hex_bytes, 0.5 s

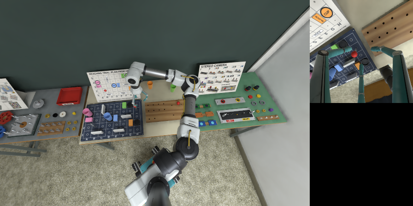R -130 839 461, 0 100 -1, 59 0 -81, 72, tips 0 -43 200, 36 22 199, -37 21 199. Base. Head -36 62. Camera 1029, 0 89 46, 100 0 0

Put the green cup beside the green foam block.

D8561375C800800800967800800800800800800800800800800800800800800
